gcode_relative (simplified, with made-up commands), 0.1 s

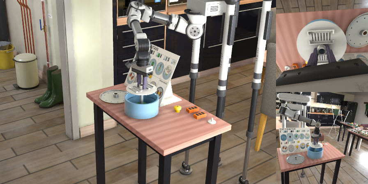R 674 199 951, 1 0 -100, 33 -94 0, 27. Base. Camera 1495 1881 1763, -39 -82 -41, -91 42 1

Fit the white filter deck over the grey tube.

G91 G1 X0.5 Y-0.1 Z-3.0 A0.0 B0.0 C0.0 S0.2
